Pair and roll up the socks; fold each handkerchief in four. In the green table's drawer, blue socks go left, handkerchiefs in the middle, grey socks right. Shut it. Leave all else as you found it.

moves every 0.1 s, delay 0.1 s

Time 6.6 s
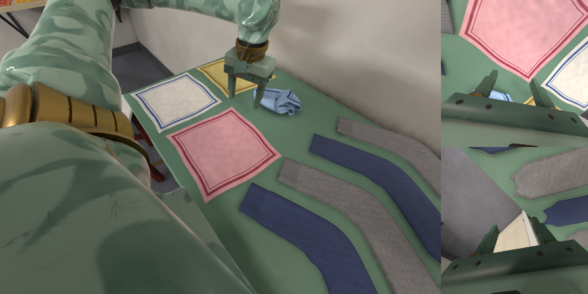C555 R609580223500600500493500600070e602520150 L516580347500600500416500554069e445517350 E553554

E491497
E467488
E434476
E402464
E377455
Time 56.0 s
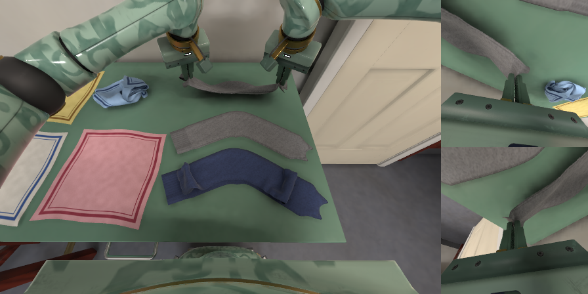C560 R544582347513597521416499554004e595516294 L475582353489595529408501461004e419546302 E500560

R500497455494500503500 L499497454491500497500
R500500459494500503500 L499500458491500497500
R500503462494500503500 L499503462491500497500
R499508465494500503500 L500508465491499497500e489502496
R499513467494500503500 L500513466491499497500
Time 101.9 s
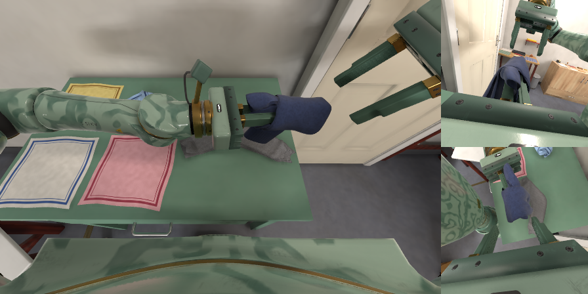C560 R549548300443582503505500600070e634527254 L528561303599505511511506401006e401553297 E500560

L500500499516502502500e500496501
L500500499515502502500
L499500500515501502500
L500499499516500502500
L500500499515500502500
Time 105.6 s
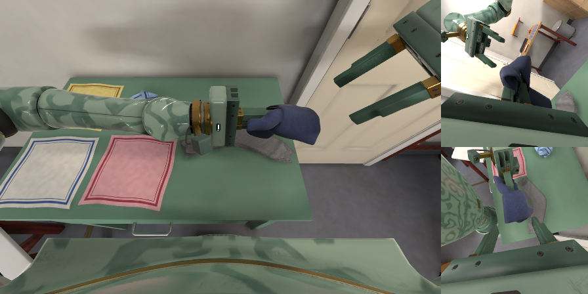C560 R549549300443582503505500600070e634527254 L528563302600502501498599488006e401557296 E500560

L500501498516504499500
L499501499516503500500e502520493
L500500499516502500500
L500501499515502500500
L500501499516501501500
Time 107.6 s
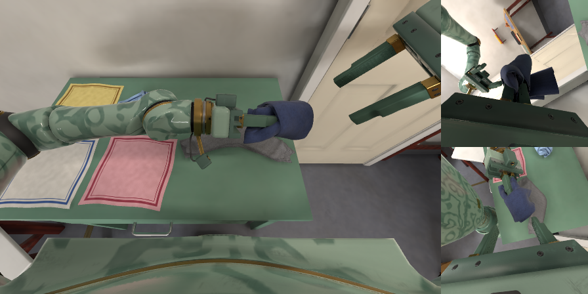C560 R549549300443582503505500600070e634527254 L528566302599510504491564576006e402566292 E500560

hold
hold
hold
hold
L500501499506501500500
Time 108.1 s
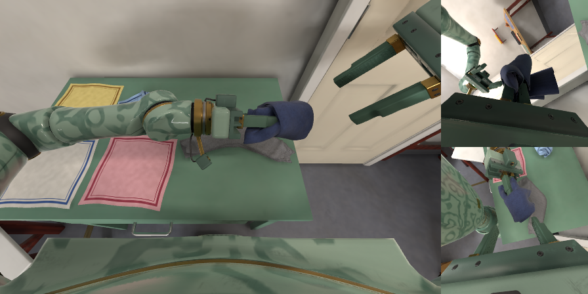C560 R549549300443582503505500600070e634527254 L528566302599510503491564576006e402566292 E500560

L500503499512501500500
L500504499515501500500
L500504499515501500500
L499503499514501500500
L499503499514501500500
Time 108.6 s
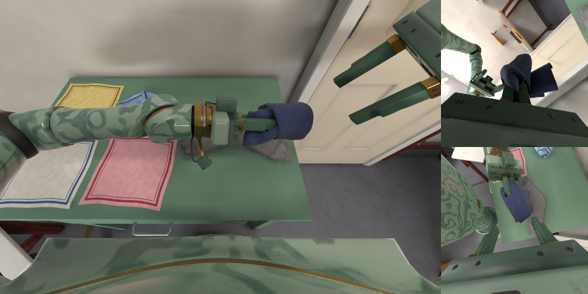C560 R549549300443582503505500600070e634527255 L528567302600509504492546588006e401565292 E500560

L500503498515502500500
L500503498515503501500
L500504498515504501500
L500504499515504500500
L500504498514505500500
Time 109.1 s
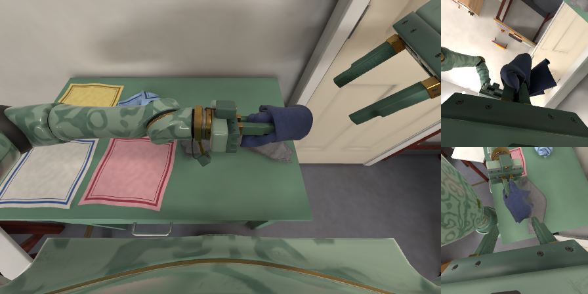C560 R549549300443582503505500600070e634527255 L528570301600509501497521598006e401561294 E500560

L500503497514506500500
L500503497514506500500
L500504497515506500500
L500504497515506500500
L500504498514506500500
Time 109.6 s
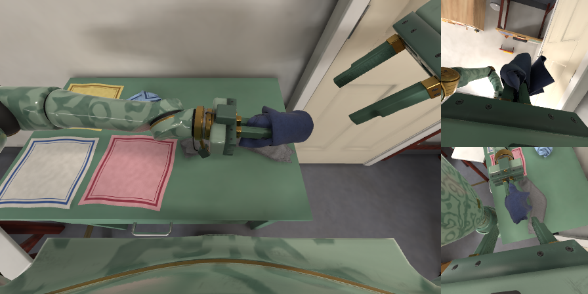C560 R549549300443582503505500600070e634527255 L528572300599509493507494600006e403551298 E500560

L500504498514506499500
L500504498514506499500
L500503497515506499500
L500503497515506498500
L500504498514506498500
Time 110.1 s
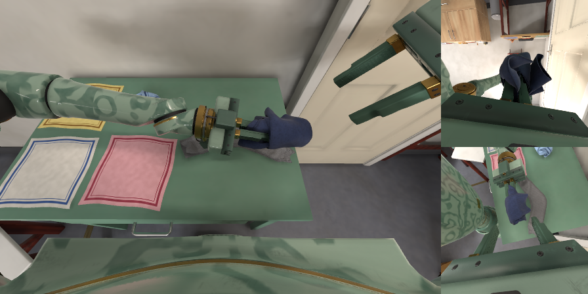C560 R549549300443582503505500600070e634527255 L528574299598511485518468593006e406546300 E500560

L500504498514506498500
L500503498515507498500
L499503497514507497500
L499504497514508497500
L499504497514508497500
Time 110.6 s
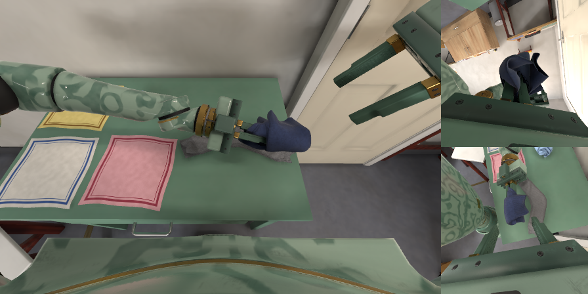C560 R549549300443582503505500600070e634527255 L528576298596511476526444579006e408544302 E500560

L500504497514509497500
L500504496514510496500
L499504497514511496500
L498504497514512495500
L499504496514512495500
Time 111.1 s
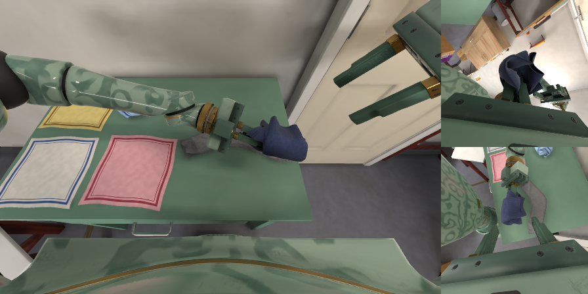C560 R549549300443582503505500600070e634527255 L527579297591513461534424556006e413542304 E500560

L499504496513512494500
L499503496513513494500
L499503497512513494500
L499502498507508496500
hold
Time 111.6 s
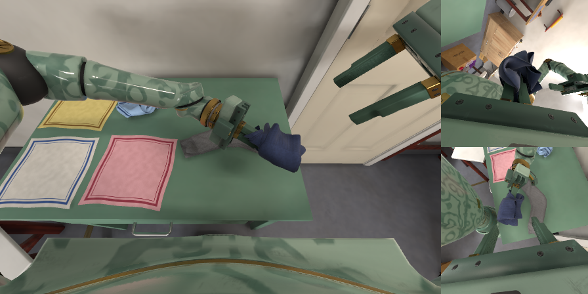C560 R549549300443582503505500600070e634527254 L527581295582515445535411529006e419543306 E500560

L500500499501500500500
hold
hold
hold
R498503500500502499503 L500499502
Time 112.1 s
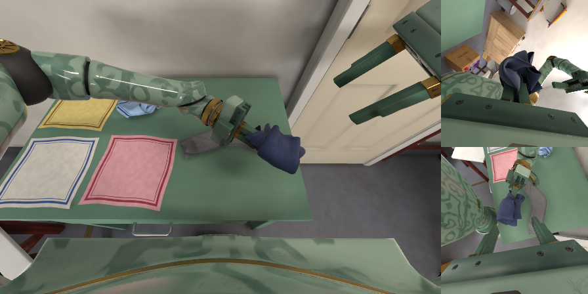C560 R549549300443582503505500600070e634527254 L527581295582515444535411528006e419543306 E500560

R495508501500504498509 L500499504500499500500
R493513502499507496500 L501499506499498500500
R491516503498509495506 L501500508499498500500
R490517503499510495500e495496512 L501500509499498500500
R491517503499510494506e494495513 L501500510500498501500
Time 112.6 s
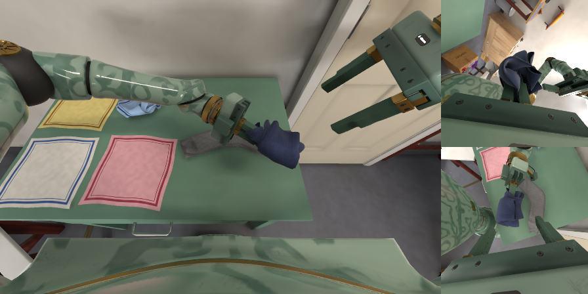C560 R545556301450586508519501598085e632526259 L527581299583514446535411530006e419544306 E500560

R491516503499510494500e494495514 L501499509500498501500
R491517503499510495506 L501499509499498501500
R491517503499510495500 L500500509499497500500
R491517503499509494506 L500500509500497500500
R491517503498510494500 L501500509500498500500
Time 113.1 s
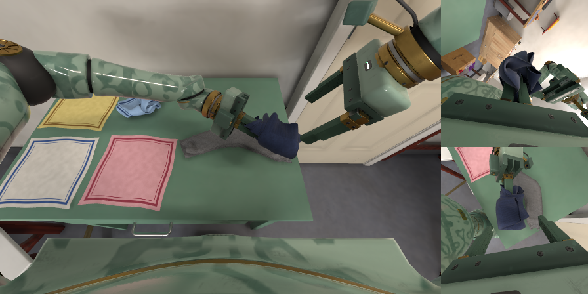C560 R540566303462591514536501593103e628524268 L528581304585514450534412533006e420544306 E500560

R491517503498510495503 L501499509499498501500
R493513502499508496500 L501499507
R495509501500505497500 L501499505500498500500
R497504500500503498500
R499501499 L500500501
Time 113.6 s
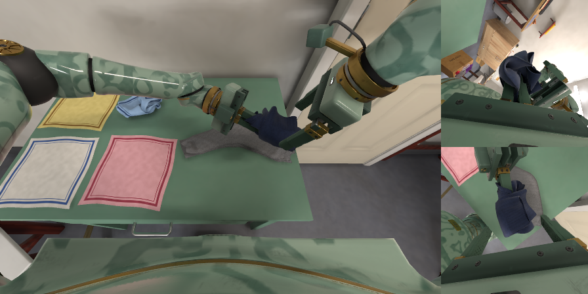C560 R537572305470594516548500588106e623524275 L528581307587514452534413535006e420544306 E500560

hold
hold
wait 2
R499503500
R497507501500500500497
R496512501
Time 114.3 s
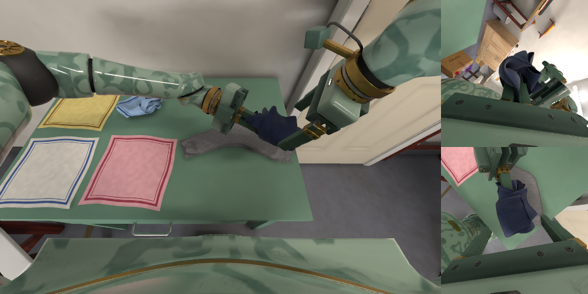C560 R537573305471594516549500587106e623524276 L528581308587514452534413535006e420544306 E500560

R495515502500500500497
R494517502
R494517502
R494516502
R494516502500500501497
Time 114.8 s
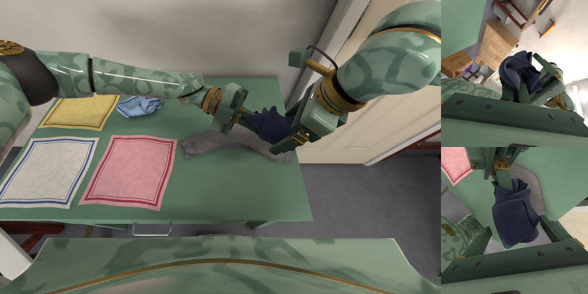C560 R534582306471594516549500587102e620529280 L528581308587514452534413535006e420544306 E500560

R494517502e495505506
R494516502
R495513502
R497509501
hold
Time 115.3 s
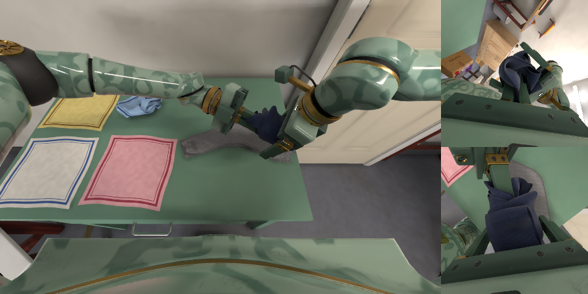C560 R531590308470594516549500587099e618532283 L528581308587514452534413535006e420544306 E500560

R500501499
hold
hold
R500499500500500500497
hold
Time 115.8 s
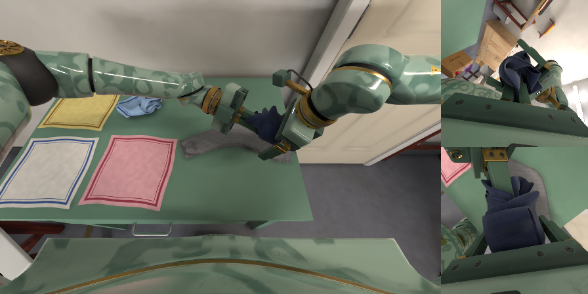C560 R531591308470594516549500587097e618532283 L528581308587514452534413535006e420544306 E500560

R499499499500500500497
hold
R500500499500500500497
R500500500
R500500500500500500497
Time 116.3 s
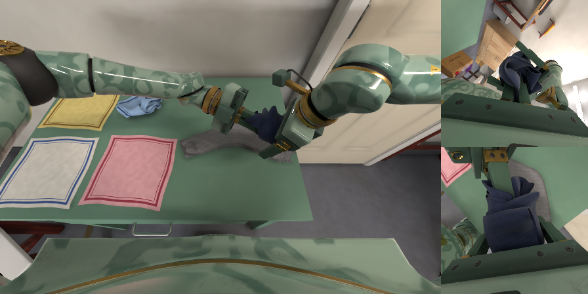C560 R531591308470594516549500587090e618532283 L528581308587514452534413535006e420544306 E500560

hold
R500499499500500500497
hold
R500499499501500500497
hold
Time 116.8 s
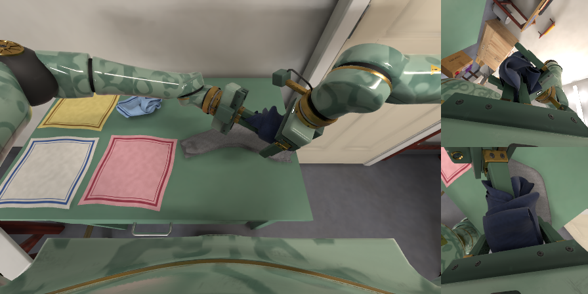C560 R531591308470594517549500587081e618532283 L528581308587514452534413535006e420544306 E500560

R500500499500500500497
hold
R500500500500500500497
hold
R499499499500500500497
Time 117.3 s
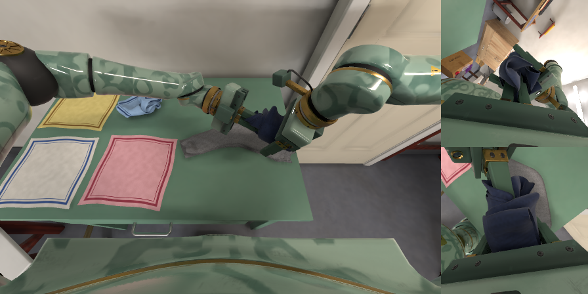C560 R531591308470594517549500587075e618532283 L528581308587514452534413535006e420544306 E500560

hold
R500499499500499500497
hold
R500500500500500500497
hold
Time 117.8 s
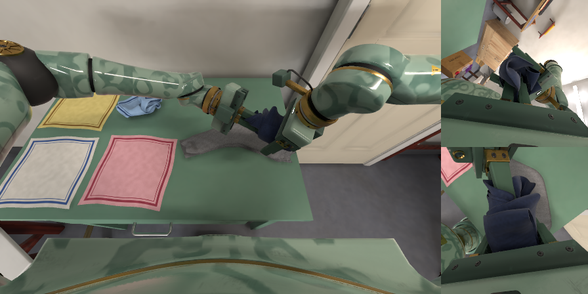C560 R531591308470594516548500588066e618532283 L528581308587514452534413535006e420544306 E500560

R500500499500500499497
hold
R499499499500500500497
hold
hold
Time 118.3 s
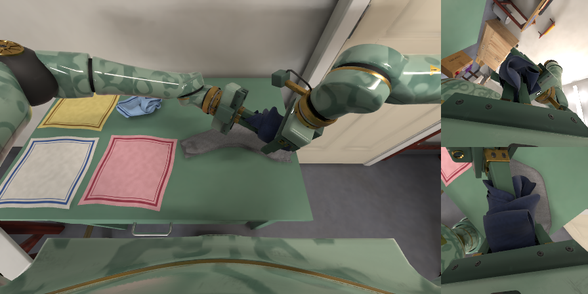C560 R531591307471594516548500588060e617532283 L528581308587514452534413535006e420544306 E500560

R500500500500500500497
hold
R500499499500500500497
hold
R500499499500500500497
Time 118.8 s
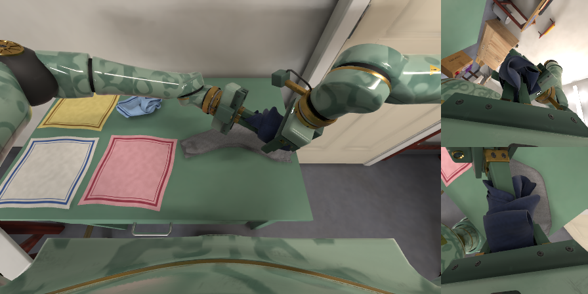C560 R531591307471594516548500588054e617532283 L528581308587514452534413535006e420544306 E500560

hold
R500500500500500500497
hold
hold
R499499499500500500497
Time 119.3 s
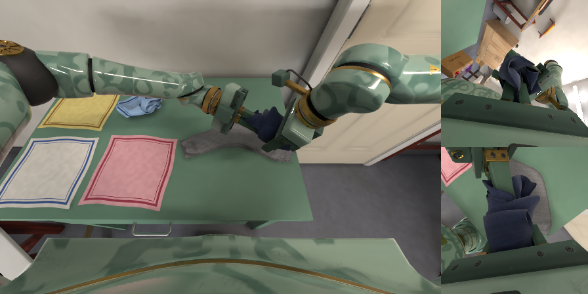C560 R531591307471594516548500588049e618532283 L528581308587514452534413535006e420544306 E500560

hold
R500500499501500500497
R500500499
R500500499500500500497
hold
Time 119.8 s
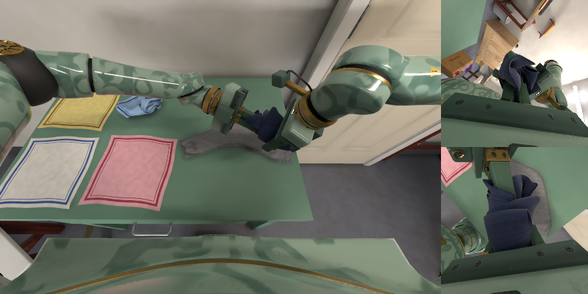C560 R531591307471594517548500588041e618532283 L528581308587514452534413535006e420544306 E500560

hold
R499499499500500500497
hold
R499499499500500500497
hold
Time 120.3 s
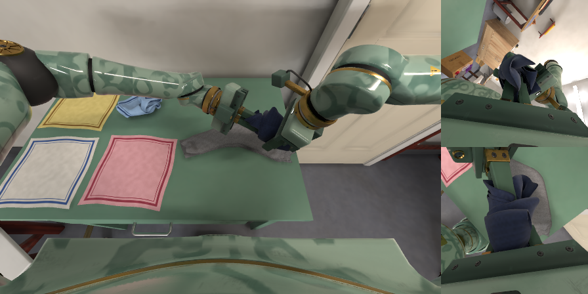C560 R531591307471594517548500587036e617532283 L528581308587514452534413535006e420544306 E500560

R500500499500500500497
hold
R500500499500500500497
hold
R499499499500499500497
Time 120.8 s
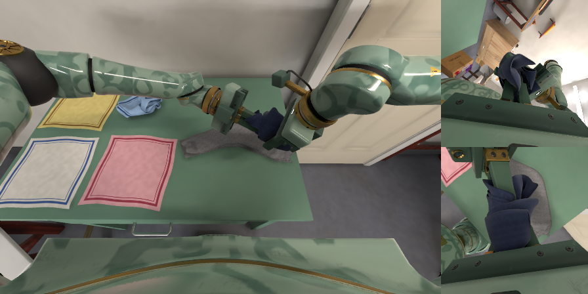C560 R531591307471594517549500587032e618532283 L528581308587514452534413535006e420544306 E500560

hold
R499499499500500500500
hold
hold
hold
L500500499500500500510
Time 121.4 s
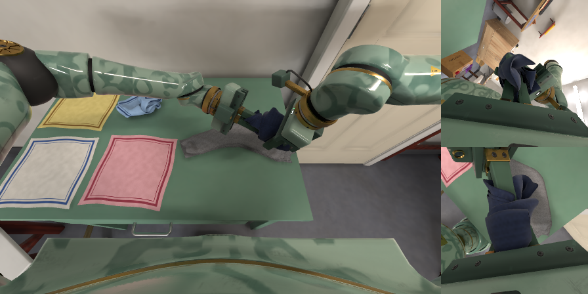C560 R531591307471594517549500587030e617532283 L528581307587514452534413535006e420544306 E500560

L500500499500500500507
R500500499500500500497
L501499500
R500500500500500500497
hold
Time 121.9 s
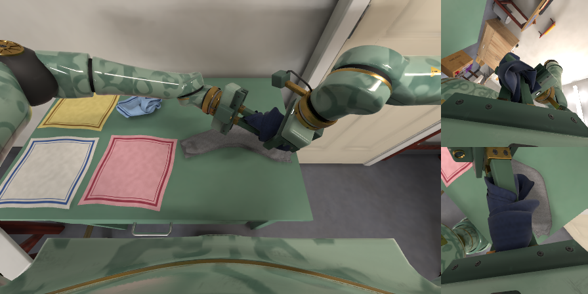C560 R531591307471594517549500587026e618532283 L528581307587514452534413535013e420544306 E500560

hold
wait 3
L497499501
L494499502
L491498504
L489498506
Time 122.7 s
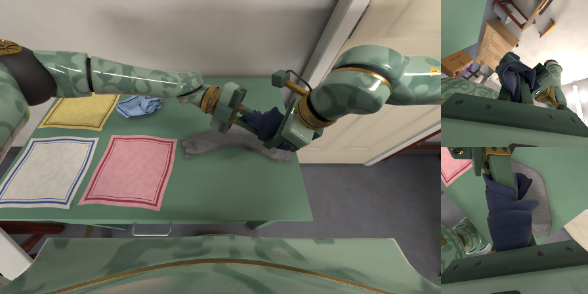C560 R530591307470594517548500587025e617532283 L527580308587514452534413535013e419543306 E500560

L488498507
L488498506
L488497506
L488497506
L487498506
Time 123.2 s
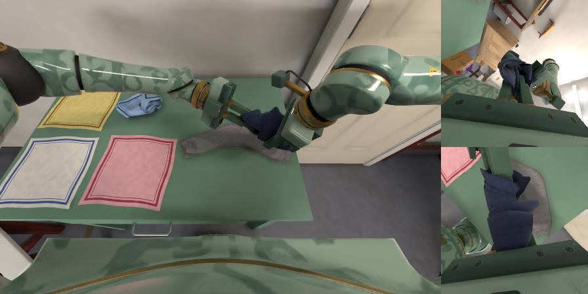C560 R530591307471594517548500587025e617532283 L520579312587514452534413535013e415542305 E500560

L487498506
L488497506
L488497506
L488498507
L489498506
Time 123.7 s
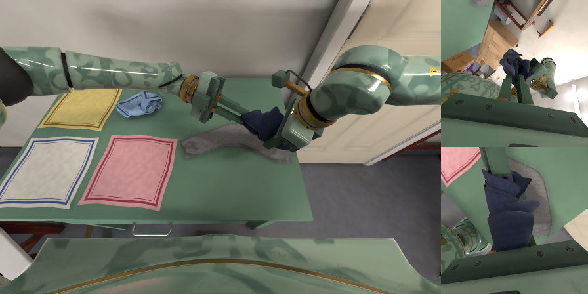C560 R530591307471594517548500587025e617532283 L513578316587514452534413535013e411541303 E500560

L491498505
L493498503
L496499501
hold
hold
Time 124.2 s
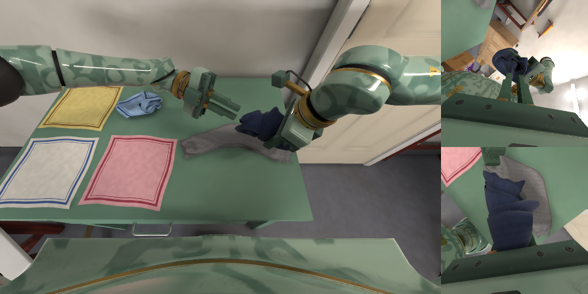C560 R530591307471594517548500587025e617532283 L510577318587514452534413535013e410541303 E500560

hold
hold
hold
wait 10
R501501499500500500497
R501503499
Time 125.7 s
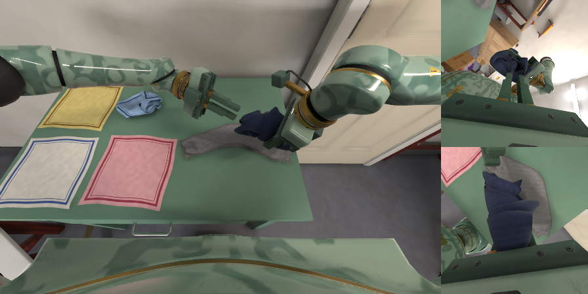C560 R531591307471594517548500587022e618532283 L510577318587514452534413535013e410541303 E500560

R502507499499498500497
R504511497498496500500
R507516492496493500497
R509519487494490500500
R512523483493488499497
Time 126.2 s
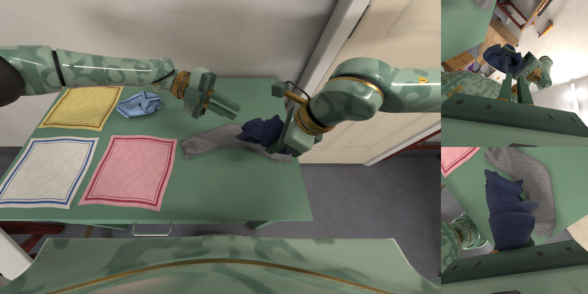C560 R533599304469595508539505592019e620535281 L510577318587514452534413535013e410541303 E500560

R513524481493487499500
R512525478493487499500
R510524478493488499500
R507521479495490499500
R505518480497492499500
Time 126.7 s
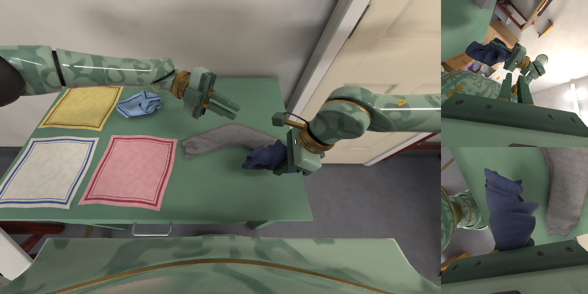C560 R539612293471595490518516597017e622541278 L510577318587514452534413535013e410541303 E500560

R503516480498493498500
R503515480499494498500
R502515481500494498500
R501514483500495498500
R501513488500496498500
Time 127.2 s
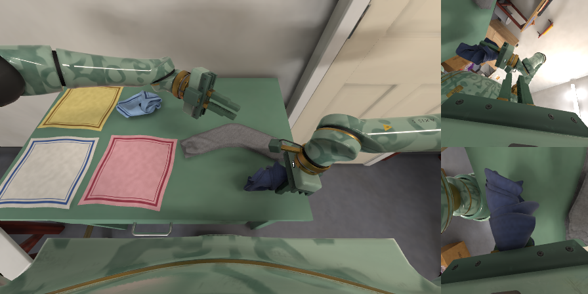C560 R541621283476596485507517598017e621545278 L510577318587514452534413535013e410541303 E500560

R500513492500497499500e496503505
R500512495e496504503
R500510497
R500508497
R500506498
